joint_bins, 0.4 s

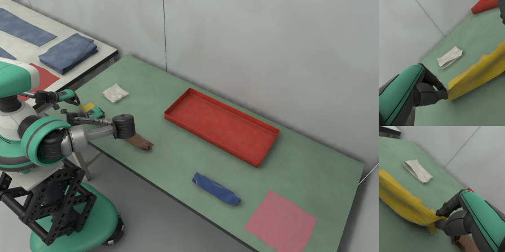R joints 85 28 -114 129 10 -95 110, 401 -9 58, 33 -1 -94, 94 4 33, 0, tips 14 39 125, 25 49 125, 7 51 127, -10 43 56, -22 42 51. L joints 20 78 -51 141 -4 -53 78, 408 194 57, 32 -4 -95, -93 15 -33, 0, tips 15 -44 125, 16 -56 127, 6 -45 63, -10 -43 56, -22 -42 51. Torso joints 253. Base. Camera -218 -1026 1274, 55 36 -76, 58 -82 3

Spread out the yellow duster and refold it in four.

119 123 118 126 112 123 135 0 128 128 128 128 128 128 128 128 128 128 128 128 128 128 128 115 127 122 126 100 129 142 0 128 128 128 128 128 128 128 128 128 128 128 128 128 128 128 128 128 128 128
